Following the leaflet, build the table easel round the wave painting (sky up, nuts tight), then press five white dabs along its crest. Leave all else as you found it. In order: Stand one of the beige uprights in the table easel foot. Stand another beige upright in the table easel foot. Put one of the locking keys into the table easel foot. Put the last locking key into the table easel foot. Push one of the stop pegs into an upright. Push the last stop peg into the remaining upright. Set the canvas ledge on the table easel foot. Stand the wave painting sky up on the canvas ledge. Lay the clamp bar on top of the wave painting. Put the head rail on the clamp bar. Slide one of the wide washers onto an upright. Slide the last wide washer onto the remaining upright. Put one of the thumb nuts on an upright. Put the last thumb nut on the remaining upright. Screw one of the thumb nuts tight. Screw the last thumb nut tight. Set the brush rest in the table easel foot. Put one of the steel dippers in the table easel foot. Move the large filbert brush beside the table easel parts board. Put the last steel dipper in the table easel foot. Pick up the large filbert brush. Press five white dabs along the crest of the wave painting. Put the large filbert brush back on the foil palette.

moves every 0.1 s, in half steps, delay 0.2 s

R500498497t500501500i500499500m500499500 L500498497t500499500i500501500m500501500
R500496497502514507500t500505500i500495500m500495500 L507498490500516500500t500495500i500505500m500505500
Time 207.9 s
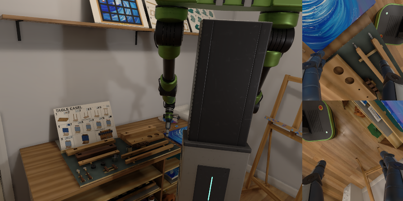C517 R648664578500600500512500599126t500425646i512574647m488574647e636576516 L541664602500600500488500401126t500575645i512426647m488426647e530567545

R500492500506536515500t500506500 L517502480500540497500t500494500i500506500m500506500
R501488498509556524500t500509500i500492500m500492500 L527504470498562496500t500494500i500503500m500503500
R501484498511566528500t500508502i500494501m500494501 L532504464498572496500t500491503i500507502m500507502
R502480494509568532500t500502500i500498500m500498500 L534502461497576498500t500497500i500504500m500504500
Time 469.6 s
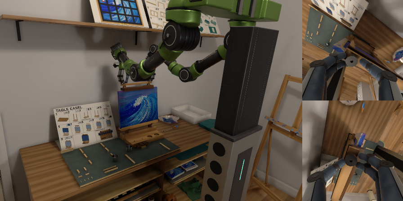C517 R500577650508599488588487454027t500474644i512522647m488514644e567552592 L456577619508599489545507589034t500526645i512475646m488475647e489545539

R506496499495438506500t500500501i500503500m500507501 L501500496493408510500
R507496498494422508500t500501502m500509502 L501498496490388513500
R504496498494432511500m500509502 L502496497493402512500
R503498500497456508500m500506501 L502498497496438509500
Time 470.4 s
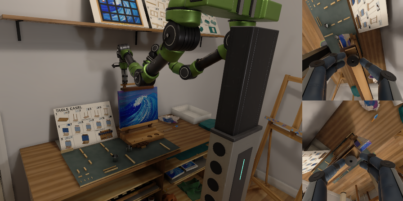C517 R500576651508599489600492500033t500474646i512525647m488524646e568549596 L456577619508599489477513596034t500526646i512475646m488475647e495552537

Rt500501500i500499500 Lt500498500m500501500
R501498498m500499500 Lt500499500i500501500m500502500
R499500502t500504500i500495500m500496500 L501498498t500495500i500504500m500504500
Rt500505500i500495500 Lt500494500i500505500m500505500
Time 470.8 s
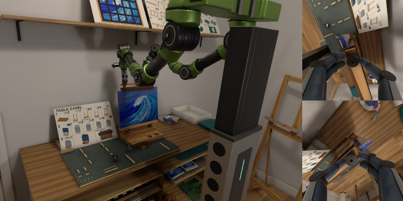C517 R500576651508599489600492500032t500475646i512524647m488524646e568549596 L456577618508599489477513596032t500524646i512475646m488476647e495552537

Rt500501500i500495500m500496500 Li500505500m500505500
Rt500499500i500495500m500496500 L500498497t500500499i500505500m500505500
R502496497500500500500i500495500m500496500 Li500505500m500502500
R502496497m500496500 Lt500493498i500503499m500503499
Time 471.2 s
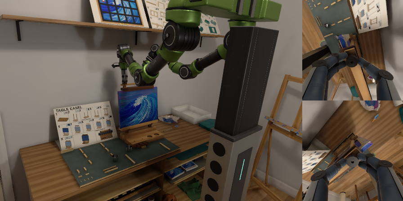C517 R500577651508599489600491500025t500477646i512519647m488520646e568549596 L456577619508599489477513597024t500521646i512480647m488480647e495552538

Rt500511496i500493497m500494498 Lt500481493i500509496m500510496
Rt500518493i500489495m500490496 Lt500476491i500513495m500514495
R501498498500504500500t500514495i500491496m500494497 L502498497501504498500t500479491i500514494m500515494
R501496498501518498500t500515495i500488496m500492497 L501498496502526497500t500481492m500516494
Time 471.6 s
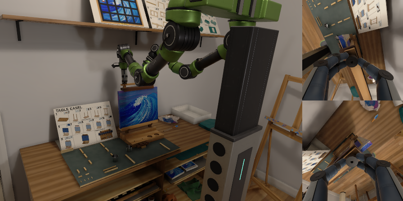C517 R500577651509599489600491500019t500479644i512517646m488515645e568549596 L456577619508599489477513597020t500518645i512482646m488481646e495552538

R501496498504536495500t500517494i500486495m500490496 L501498496505550494500t500480491i500516494m500517493
R501496498505548494500t500518493i500485494m500488495 L501496498506570492500t500477489i500518493m500519493
R501496498505554494500t500520492i500483493m500486495 L501496498507578490500t500475488i500519492m500520492
R503496500506556495500t500523490i500481492m500484493 L502496497509580492500t500474487i500520492m500520492
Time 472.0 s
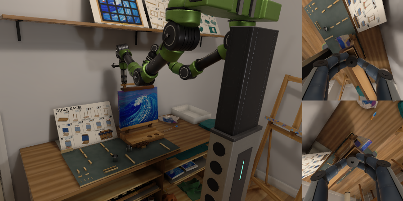C517 R499577651509599488598489484019t500480644i512516646m488516645e567550595 L456577619508599488499512599019t500518645i512482646m488482646e493551538

R503496500506554495500t500525488i500479490m500482492 L502496497509576492500
R503496500505540496500 L502496497506556495500
hold
hold
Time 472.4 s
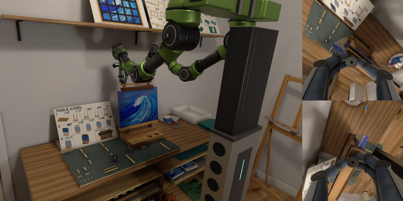C517 R499577651508599488588487455018t500481644i512516646m488516645e567552592 L456577619508599489542507591018t500517644i512482646m488482646e489546539

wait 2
Rt500519492i500484493m500486494 Lt500480491i500516494m500515494
Rt500507498i500494498m500495498 Lt500493497i500506498m500505498
Rt500499500i500501500m500501500 Lt500501500i500499500m500499500
Rt500498500i500502500m500502500 Lt500502500i500498500m500498500
Rt500497500i500503500m500503500 Lt500503500i500497500m500496500
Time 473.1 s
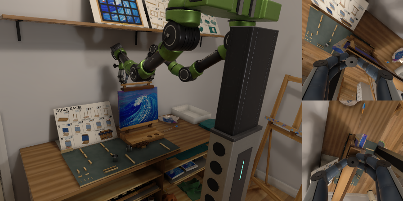C517 R499577651508599489588487454020t500480644i512517646m488516645e567552592 L456577619508599489544506590020t500519645i512482646m488482646e489546539

R502498497t500498500i500503500m500503500 Lt500503500i500496500m500496500
Ri500503500 Lt500505500i500496500m500495500
Rt500499499
Li500498500
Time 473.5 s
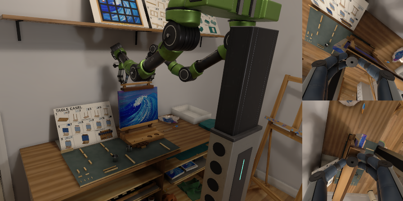C517 R499576651508599489587487453027t500476645i512520646m488520646e567552592 L456577619508599489545506589029t500523645i512477646m488477646e489546539

hold
Rt500500501i500503500m500502500 L502498497500494500500
Rm500503500 L502498497498462503500
Rt500499501m500504501 L501498496494426508500
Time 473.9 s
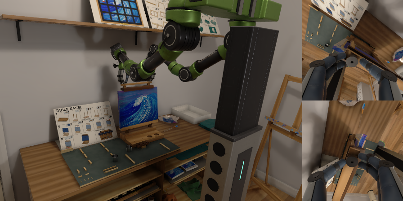C517 R499576651508599489587487453029t500475644i512522646m488521646e567552592 L456577619508599489544506589034t500526645i512476646m488475646e489546539

L501498496492396511500
Ri500501500 L502498497490390513500
L501498498494420511500
L503498500498456506500
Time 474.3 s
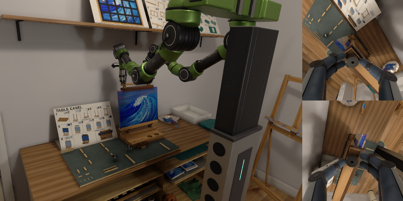C517 R499576651508599489587487453033t500474645i512525646m488524647e567552592 L455577618509599489489512599034t500526645i512475646m488475646e493551537

hold
hold
hold
hold
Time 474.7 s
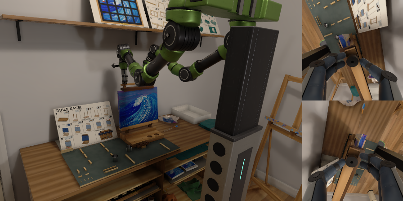C517 R499577651508599489587487453033t500474645i512525647m488524647e567552592 L456577619508599489477512597034t500526645i512475646m488475646e495552537

Lt500499500i500501500m500501500
Lt500493498i500506499m500505499
Lt500498500i500502500m500502500
Lt500491498i500507499m500507499
Lt500503501i500503501m500503501
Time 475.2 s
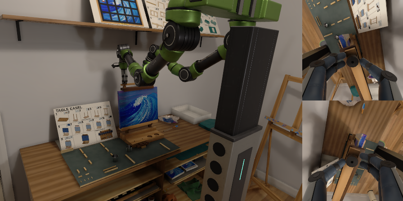C517 R500576651508599489587487453033t500474645i512525647m488524647e567552592 L456577619508599489477512597028t500523644i512478646m488477646e495552537

Lt500503501i500503501m500503501
Lt500498500i500501500m500501500
Lt500485495i500510496m500509496
Lt500474490i500517493m500517493
